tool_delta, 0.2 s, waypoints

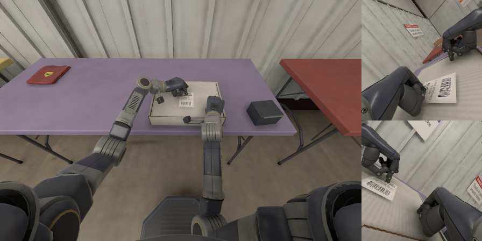R 150 478 467, 15 76 63, 18 -65 74, 0, tips 21 44 80, 18 46 124, 6 44 74, -10 40 66, -22 39 59. L 26 478 557, 50 83 24, -75 56 -35, 0, tips 21 -44 80, 17 -50 125, 6 -44 74, -10 -40 66, -22 -39 60. Base. Camera 560, 0 79 61, 100 0 0

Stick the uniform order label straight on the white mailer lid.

R500495507500500500500t501500501i499501501m500500501r500500500l500500500 L501504509499500500500t500500500i498493501m500500500r500500500l500500500 B500500500
